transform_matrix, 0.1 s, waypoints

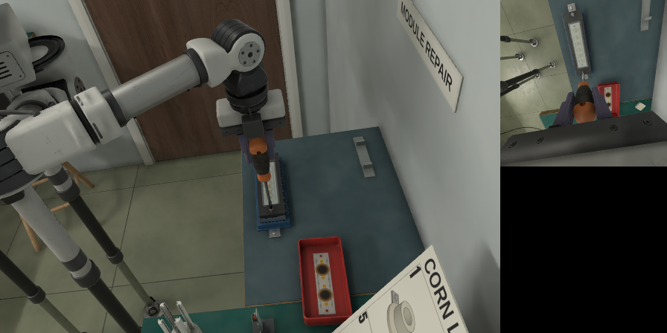R 546 -322 213, 0 0 -100, 93 -37 0, 31. Camera 358 -880 759, 20 69 -70, 89 -43 -16
matrix: 0.366 0.931 0.003 0.546 0.931 -0.366 0.000 -0.322 0.001 0.003 -1.000 0.213; gripper: 0.031

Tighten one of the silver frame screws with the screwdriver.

matrix: 0.882 0.472 0.001 0.545 0.472 -0.882 0.006 -0.322 0.004 -0.004 -1.000 0.210; gripper: 0.022
